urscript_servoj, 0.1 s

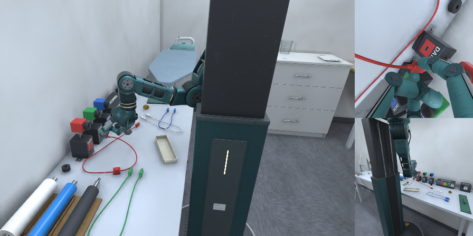R joints -112 19 93 3 -113 24, -75 460 92, -1 62 -79, 3 79 62, 25, tips 0 30 106, 14 8 153, -14 8 153. Torso joints 730. Base. Camera -884 119 596, 89 7 -45, 10 -99 4
servoj([-1.9516, 0.3309, 1.6196, 0.0448, -1.9659, 0.4162])
rq_move(213)
set_thumb([0.000, 0.030, 0.106])
set_index([0.014, 0.008, 0.153])
set_middle([-0.014, 0.008, 0.153])
set_torso([0.730])
set_base([0.000, 0.000, 0.0000])

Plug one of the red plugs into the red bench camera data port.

servoj([-1.9428, 0.3543, 1.5776, 0.0461, -1.9734, 0.4025])
rq_move(240)
set_thumb([0.000, 0.029, 0.107])
set_index([-0.003, -0.002, 0.143])
set_middle([0.004, -0.003, 0.142])
